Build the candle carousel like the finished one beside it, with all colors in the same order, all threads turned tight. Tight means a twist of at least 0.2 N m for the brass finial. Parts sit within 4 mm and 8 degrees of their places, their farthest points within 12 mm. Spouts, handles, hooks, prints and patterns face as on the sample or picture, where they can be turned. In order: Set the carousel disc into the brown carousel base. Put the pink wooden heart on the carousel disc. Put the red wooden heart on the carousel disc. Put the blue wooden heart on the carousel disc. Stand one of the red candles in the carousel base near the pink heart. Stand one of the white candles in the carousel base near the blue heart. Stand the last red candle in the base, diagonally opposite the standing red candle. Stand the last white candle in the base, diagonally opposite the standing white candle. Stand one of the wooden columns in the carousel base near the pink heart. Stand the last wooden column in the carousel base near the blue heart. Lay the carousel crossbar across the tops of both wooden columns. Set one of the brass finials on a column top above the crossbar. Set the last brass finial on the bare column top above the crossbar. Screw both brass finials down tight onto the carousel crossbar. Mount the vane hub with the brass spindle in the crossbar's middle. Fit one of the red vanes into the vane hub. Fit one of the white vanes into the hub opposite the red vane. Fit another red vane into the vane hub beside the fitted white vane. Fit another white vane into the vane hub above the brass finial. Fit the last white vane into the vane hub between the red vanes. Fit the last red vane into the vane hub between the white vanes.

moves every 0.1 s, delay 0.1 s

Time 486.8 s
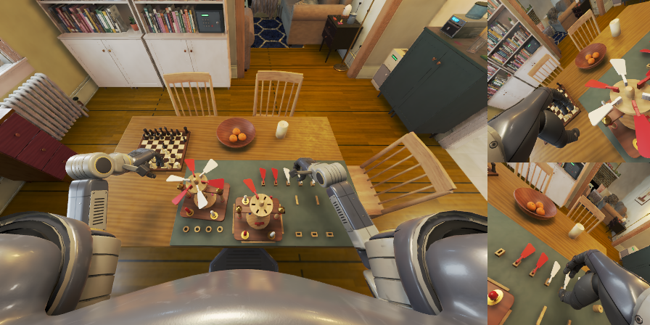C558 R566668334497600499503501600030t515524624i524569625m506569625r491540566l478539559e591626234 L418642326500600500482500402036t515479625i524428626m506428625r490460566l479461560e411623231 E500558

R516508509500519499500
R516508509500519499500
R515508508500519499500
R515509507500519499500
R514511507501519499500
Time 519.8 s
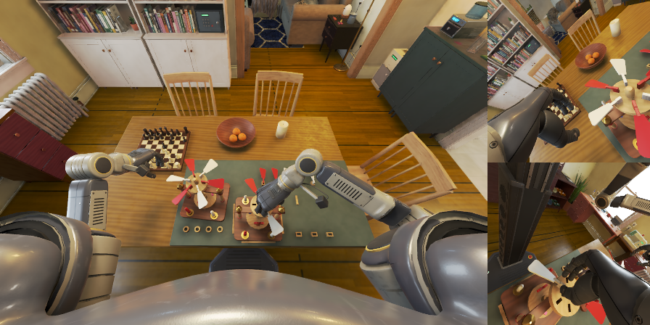C558 R525650289499600498413498451015t515532624i524561626m506562625r490541566l479540559e610607264 L418642326500600500482500402036t515479625i524428626m506428625r490460566l479461560e411623231 E500558

R510491510501505500500
R518496519501506500500
R526504528500506500500t500498500
R529511534500507500500
R528516536500507500500
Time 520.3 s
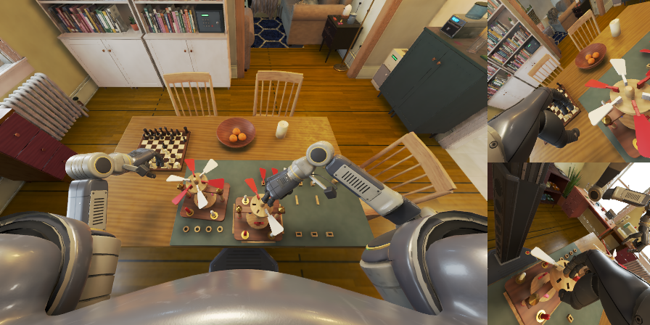C558 R534649300499600499409498459030t515524625i524569626m506569625r490541566l479540559e612606262 L418642326500600500482500402036t515479625i524428626m506428625r490460566l479461560e411623231 E500558

R523522537500507500500e498499508
R515527538501507499500e493501514
R506531537501507499500e488505518
R498534535501507500500e483508520
R492537532501507500500e480509521
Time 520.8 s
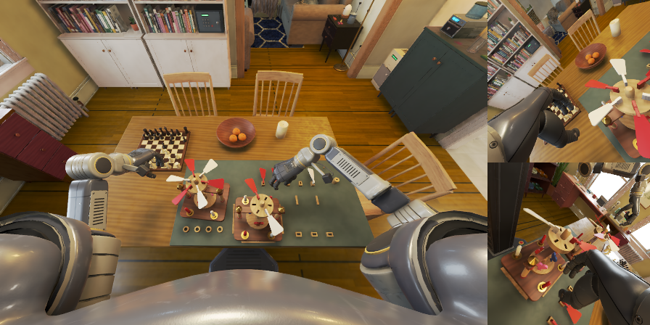C558 R543664320499600499404499472030t515524625i524569626m506569625r490541566l479540559e609606267 L418642326500600500482500402036t515479625i524428626m506428625r490460566l479461560e411623231 E500558

R488538530501507500500e477509522
R485538529501507500500e475509523
R483538528501507500500
R483538526501507500500
R485537523502507499500
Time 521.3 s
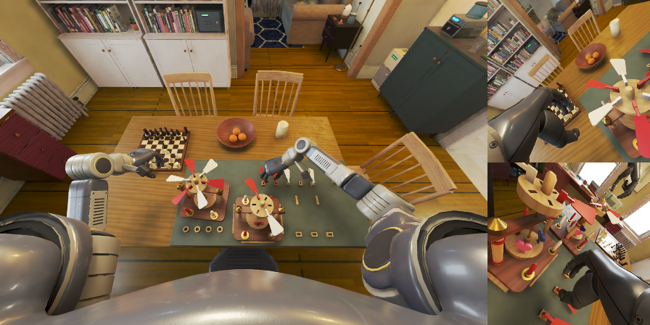C558 R536685337499600499401499485030t515524625i524569626m506569625r490541566l479540559e597611279 L418642326500600500482500402036t515479625i524428626m506428625r490460566l479461560e411623230 E500558

R488533518502507500500
R491528512501507500500
R495521506501506500500
R498515502501505500500
R500507501
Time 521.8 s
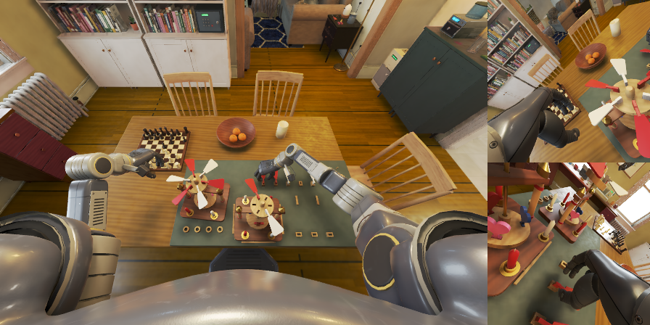C558 R531700345499600500400499497030t515524625i524569626m506569625r490541566l479540559e583615286 L418642325500600500482500402036t515479625i524428626m506428625r490460566l479461560e411623230 E500558

hold
R500499499
hold
R500500499t500505500i500495500m500496500
R500503499499501501500t500506500i500494500
R500507500498502501500t500506500i500494500m500495500
R500512500498501501500t500505500i500494500m500495500
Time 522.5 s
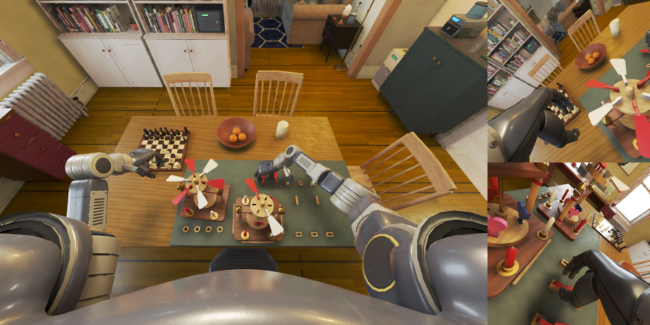C558 R531702345499600500400499499023t515528625i524565626m506566625r490541566l479540559e581615286 L418642325500600500482500402036t515479625i524428626m506428625r490460566l479461560e411623230 E500558

R500515499t500504500i500494500m500495500
R500512499t500505500i500493500m500495500
R500507499500501500500t500505500i500493500m500495500
R501503499t500505500i500493499m500495500
Rt500505500m500495500
